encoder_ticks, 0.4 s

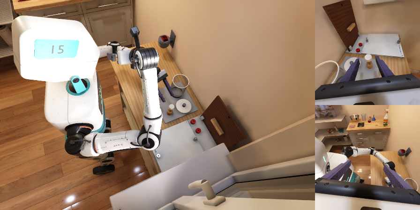R joints 108 11 -41 85 -57 95 5, 290 77 1395, -22 70 -68, 98 14 -17, 128. L joints 47 40 -46 109 -109 57 -9, 535 36 1014, 41 -70 -58, -87 -50 0, 62. Torso joints 400. Base. Camera 257 -476 2012, 18 42 -89, 97 -20 10
3276,2171,1581,3016,1395,3127,2102,128,2581,2502,1528,3293,805,2697,1943,62,400,0,0,2048

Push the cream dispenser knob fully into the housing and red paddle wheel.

3275,2171,1581,3016,1395,3126,2101,128,2570,2470,1508,3260,787,2672,1916,62,400,0,0,2048
